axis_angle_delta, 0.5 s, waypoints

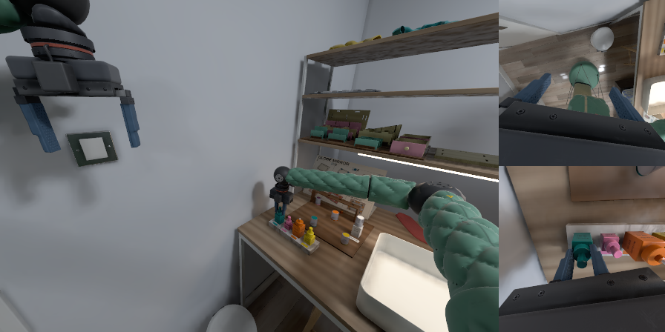R 814 -385 93, 0 -1 -100, -82 -58 0, 30. L 498 152 563, 0 0 -100, 0 -100 0, 110. Base. Camera 152 -27 627, 90 -26 -35, -27 -96 0

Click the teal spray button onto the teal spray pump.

right position: 0.0 0.1 -0.2; rotation: 0.12 0.10 -0.99 1.2; gripper: 4.5
left position: 0.0 0.0 0.0; rotation: -0.53 -0.85 0.02 0.1
base: 0.0 0.0 0.0
